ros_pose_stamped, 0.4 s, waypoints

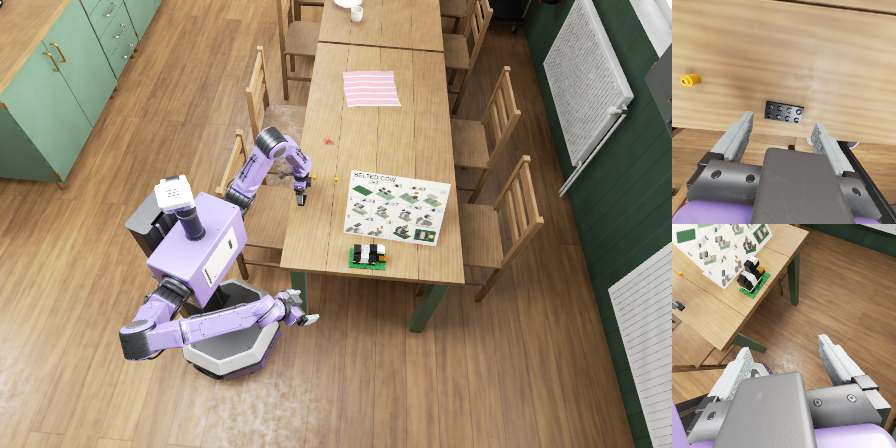R 505 -70 1091, 31 57 -76, 88 -48 0, 94. L 192 528 805, 0 0 -100, 24 -97 0, 84. Base. Camera 772 -557 2431, -19 51 -84, 91 40 4
right_pose: {position: {x: 0.5055, y: -0.0704, z: 1.0911}, orientation: {x: -0.807, y: -0.479, z: -0.295, w: 0.177}}
right_gripper: {position: 0.0940}
left_pose: {position: {x: 0.1922, y: 0.5279, z: 0.8050}, orientation: {x: 0.992, y: 0.123, z: 0.001, w: 0.001}}
left_gripper: {position: 0.0838}
base: {forward: 0.0000, left: 0.0000, turn_left: 0.000}

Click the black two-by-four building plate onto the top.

right_pose: {position: {x: 0.5056, y: -0.0705, z: 1.0912}, orientation: {x: -0.807, y: -0.479, z: -0.296, w: 0.176}}
left_pose: {position: {x: 0.1919, y: 0.5286, z: 0.7873}, orientation: {x: 0.992, y: 0.123, z: 0.000, w: -0.001}}
base: {forward: 0.0001, left: 0.0000, turn_left: 0.000}
